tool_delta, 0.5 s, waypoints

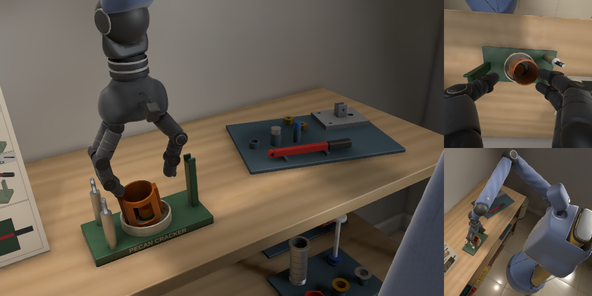R -153 366 620, -2 100 0, -87 -2 -49, 75, tips 0 -49 177, 15 49 178, -15 49 178. Camera 481, -2 46 89, 100 4 0

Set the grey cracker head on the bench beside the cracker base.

R496490461500500500475t500513500i500487500m500487500
